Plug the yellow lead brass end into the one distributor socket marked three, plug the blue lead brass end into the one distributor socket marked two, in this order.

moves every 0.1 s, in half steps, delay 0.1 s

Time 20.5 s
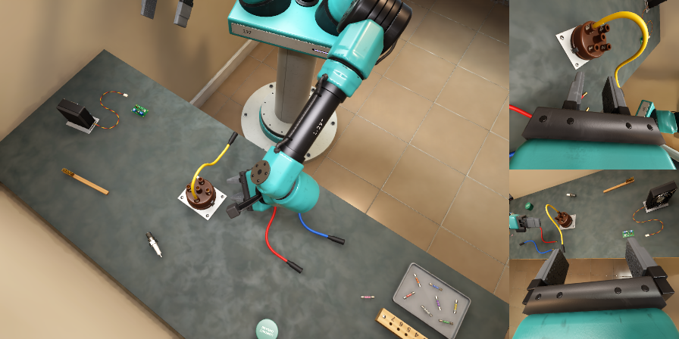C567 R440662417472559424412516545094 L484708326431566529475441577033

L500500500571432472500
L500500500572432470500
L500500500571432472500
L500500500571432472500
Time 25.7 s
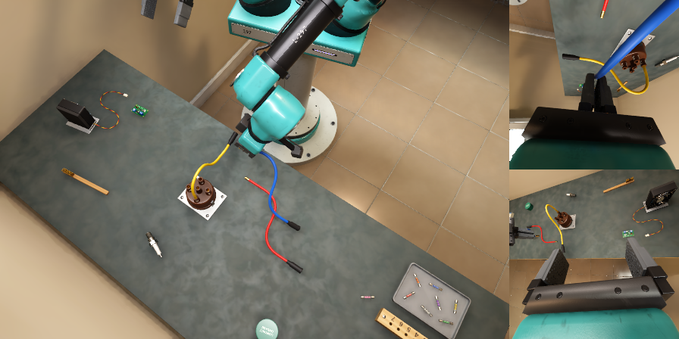C567 R440662417472559425412516545094 L489694349463592511449489415005

L447474496479510473500
L447480496479510473500
L447486494478510475500
L447494494479510473500
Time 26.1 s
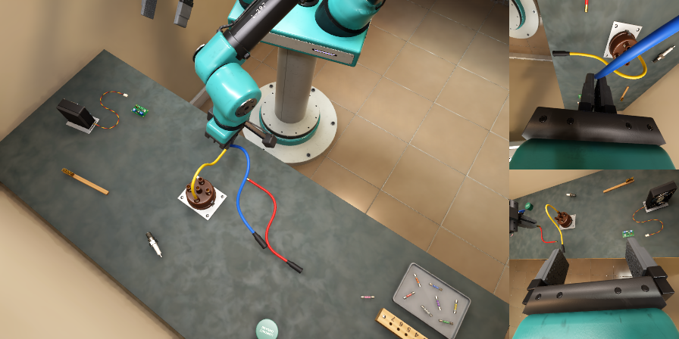C567 R440662417472559425412516545094 L478688348483599498440488421005

L450502493479510473500
L453506490478510475500
L457512489478510475500
L460522488477510472500
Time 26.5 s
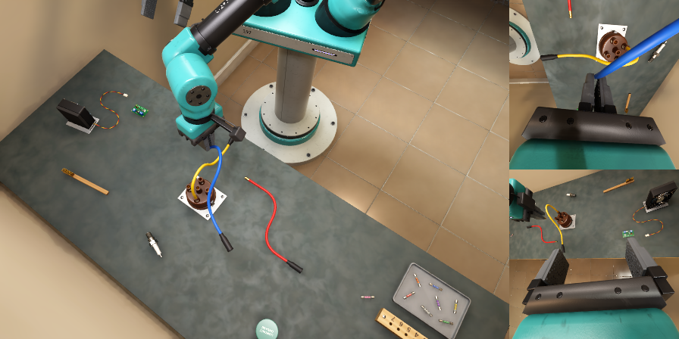C567 R440662417472559425412516545094 L467689346503598483432489427005

L467528486477510472500
L471532487479510473500
L477540485479510473500
L484544483479510473500
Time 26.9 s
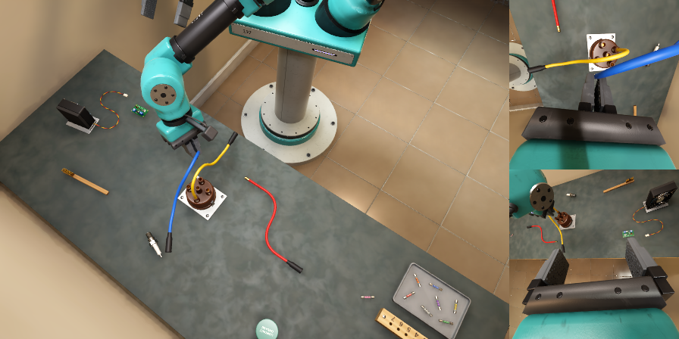C567 R440662417472559425412516545094 L460695343521592467425494434005

L491546481480508475500
L497546482482508478500
L503546482486506483500
L507540485492504491500
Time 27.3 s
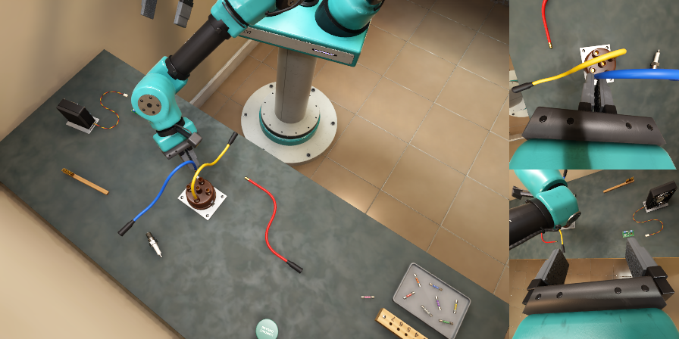C567 R440662417472559424412516545094 L458705339535581453420499440005

L507522492497502497500
L502508499
hold
hold
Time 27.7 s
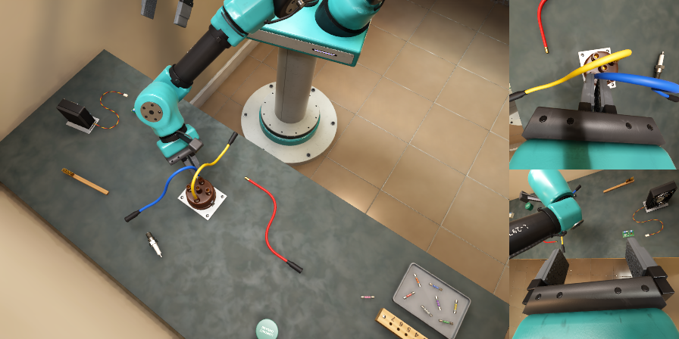C567 R440662417472559424412516545094 L459709337536579450419500441005

hold
hold
hold
hold
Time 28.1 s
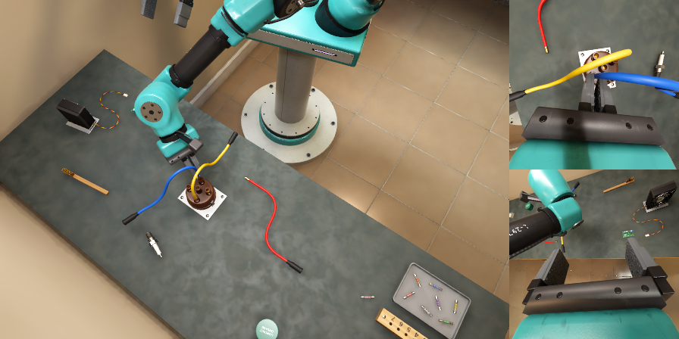C567 R440662417472559424412516545094 L459709337536579450419500441005

hold
hold
hold
hold
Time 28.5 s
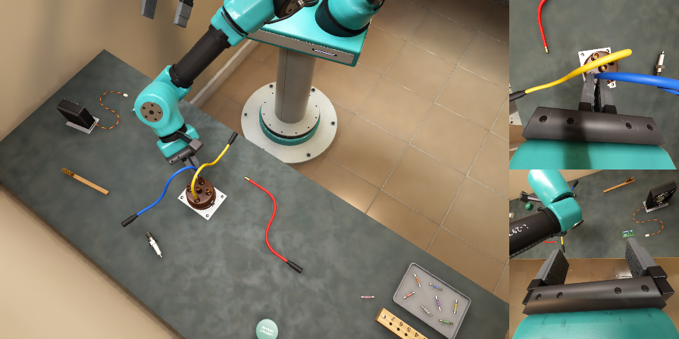C567 R440662417472559424412516545094 L459709337536579450419500441005

hold
hold
hold
hold
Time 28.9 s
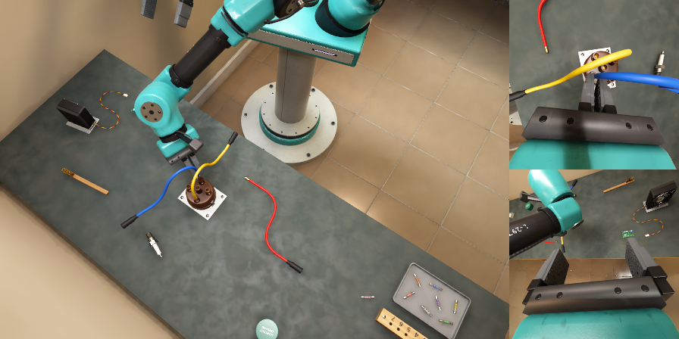C567 R440662417472559424412516545094 L459709337536579450419500441005

hold
hold
hold
L501506498500496500500
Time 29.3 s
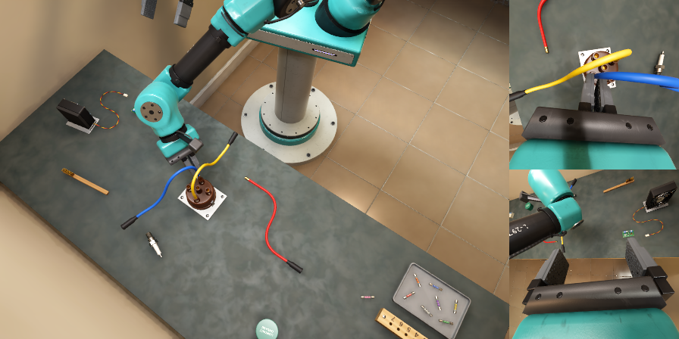C567 R440662417472559424412516545094 L459709337536579450419500441005

L501512496501492498500
L501512496501486498500
L499508498500486500500
L500508500498504499500
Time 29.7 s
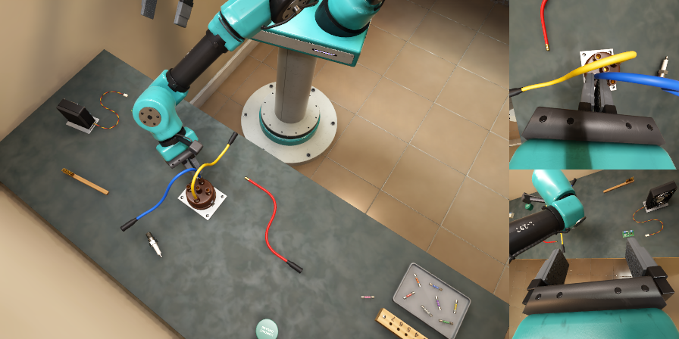C567 R440662417472559424412516545094 L459711337541579454424501435005

L502506501498524499500
L502506501500532500500
L502504501502528501500
L500502500501504502500
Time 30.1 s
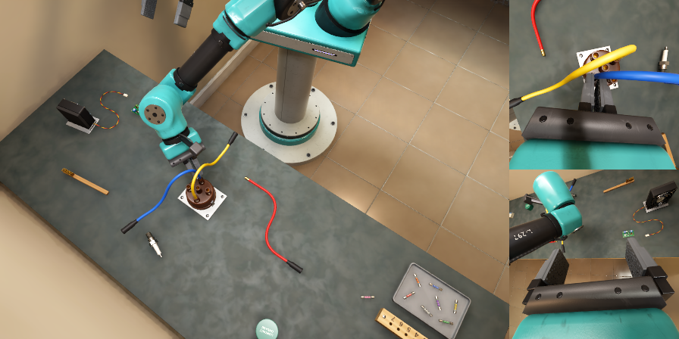C567 R440662417472559424412516545094 L460713337533578447415501448005

L498504499499480502500
L498504499500480500500
hold
hold
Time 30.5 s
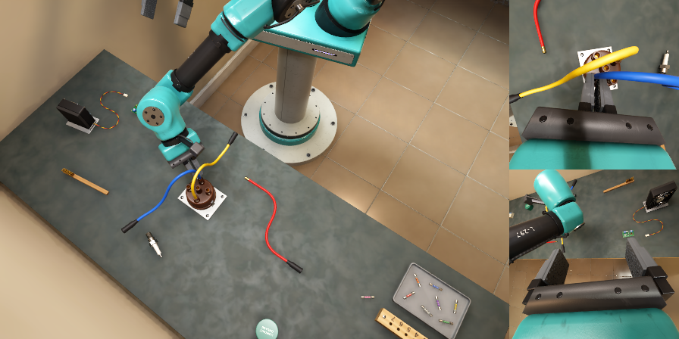C567 R440662417472559424412516545094 L459713337537579450419500441005

hold
L500508500
L502514501
L502520501
L504524501
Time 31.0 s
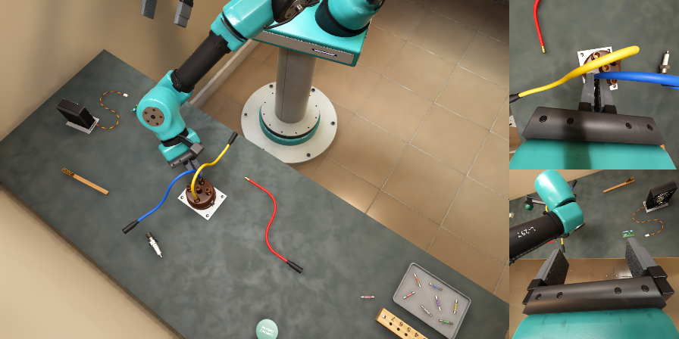C567 R440662417472559424412516545094 L459713337537578450419500441005

L504524501502504501500
L504522501502506501500
L506522502504496501500
L506520502504488501500
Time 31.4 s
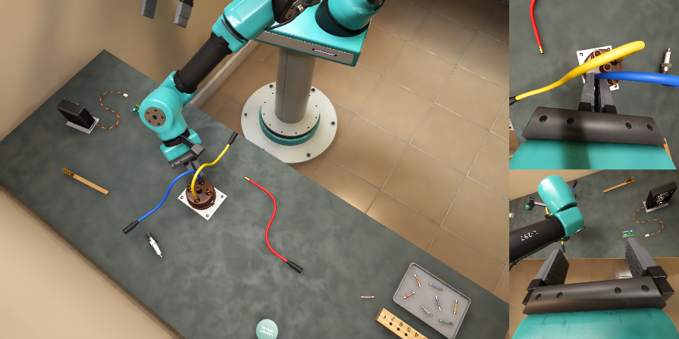C567 R440662417472559424412516545094 L460715337535577448417499443005

L502520499504498499500
L501522496506510500500
L499518496504500501500
L502518494501490502500
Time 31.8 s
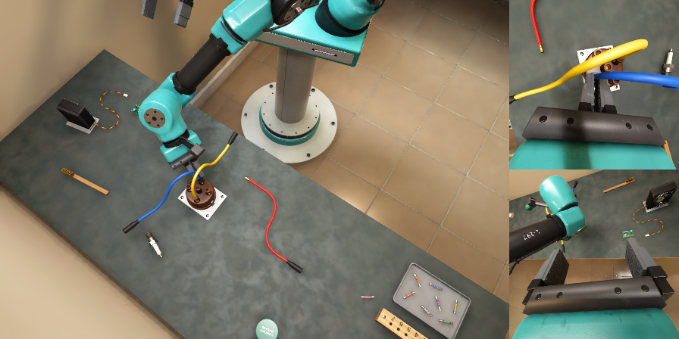C567 R440662417472559424412516545094 L459716337536578449418501443005

L505518497503498503500
L508518500504510501500
L508518502504502501500
L503518503504490501500
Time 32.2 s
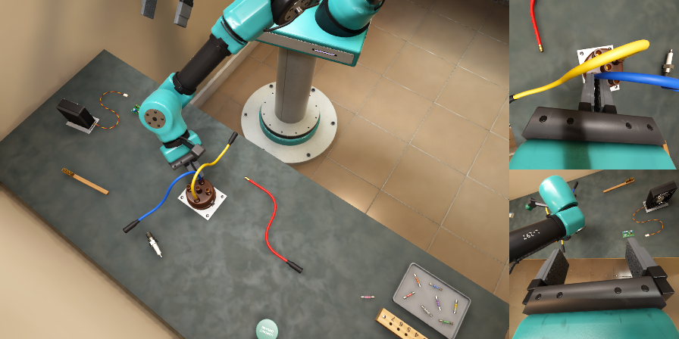C567 R440662417472559424412516545094 L460716337536578448418500443005

L500518500504498499500
L498520499504510499500
L499520498504502501500
L501522496503490503500
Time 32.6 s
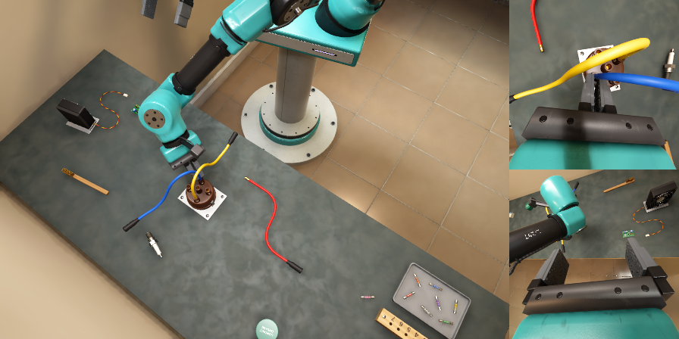C567 R441662417472559424412516545094 L459716337537578449418501443006

L503522497503494503500
L504524499503504503500
hold
hold
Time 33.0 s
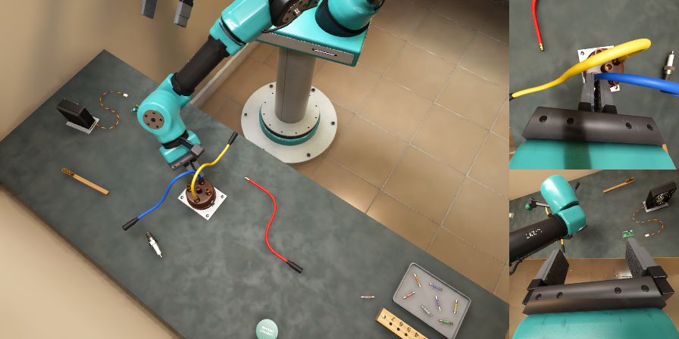C567 R440662417472559424412516545094 L459716337538577449420500440006

L504524499
hold
hold
L502510499
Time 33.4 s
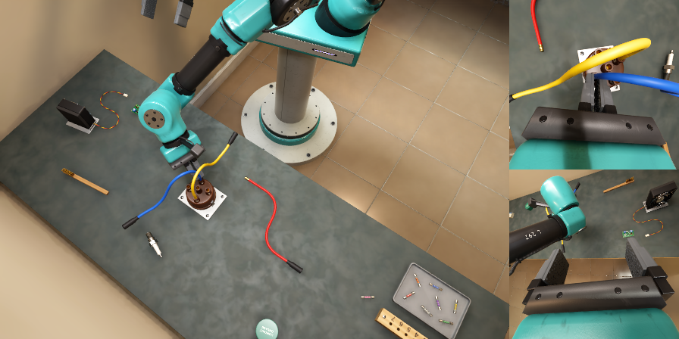C567 R440662417472559424412516545094 L459716337537577449419500441006

L500498500
L500496500
hold
hold
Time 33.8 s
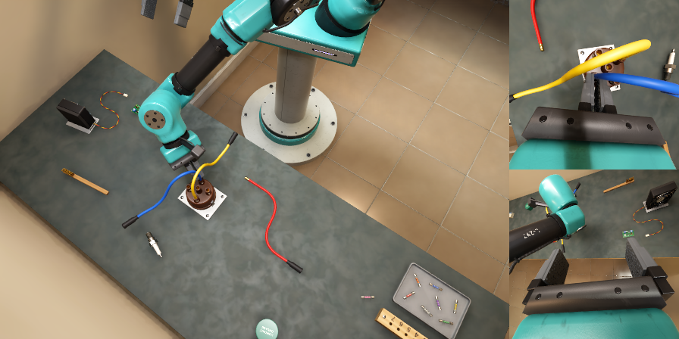C567 R440662417472559424412516545094 L460716337537579451419501441006

L500496500500502500510
L500496500500502500509
L500496500498500499500
hold
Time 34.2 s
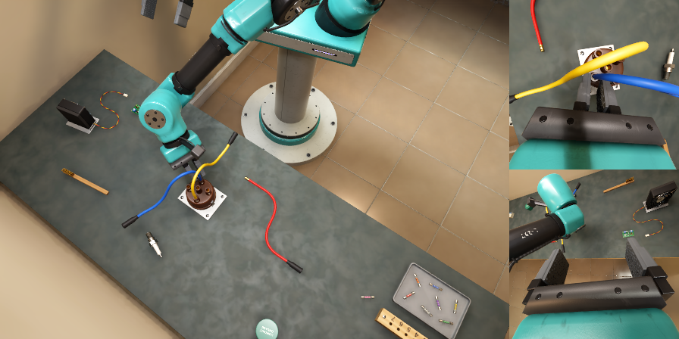C567 R440662417472559424412516545094 L460716337536579450419501441015

L497496503
L493486508
L486472519
L479460529500500500503
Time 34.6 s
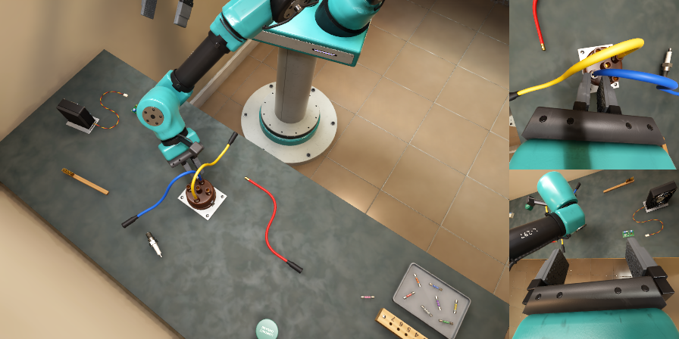C567 R440662417472559424412516545094 L459714338537579450419500441015

L471450539500500500520
L468444543
L467454532500500500524
L470474508
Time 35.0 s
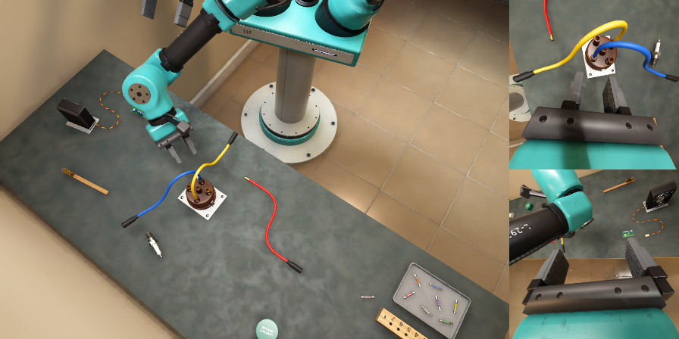C567 R440662417472559425412516545094 L452702346536578450419500441039

L480492492
L490498493
hold
hold
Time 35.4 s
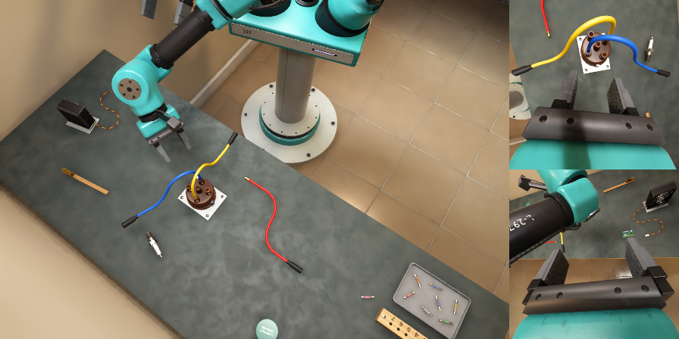C567 R440662417472559424412516545094 L448700346537579450419500441050

hold
hold
hold
hold
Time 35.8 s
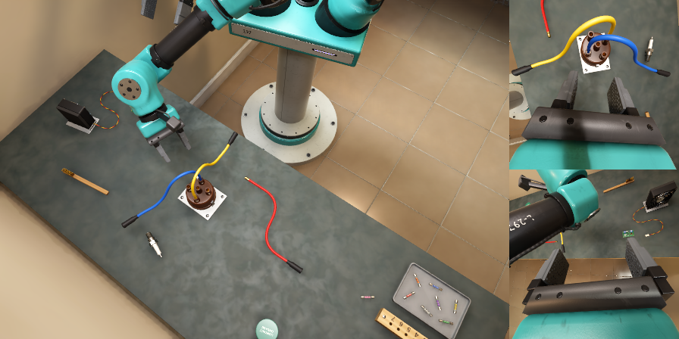C567 R440662417472559424412516545094 L448700346537579450419500441050

hold
hold
hold
hold
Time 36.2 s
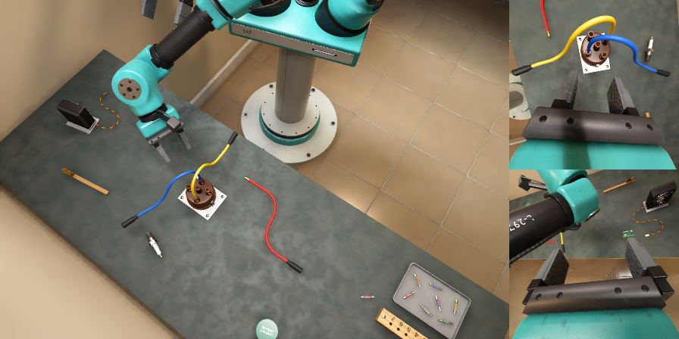C567 R440662417472559424412516545094 L448700346537579450419500441050

done
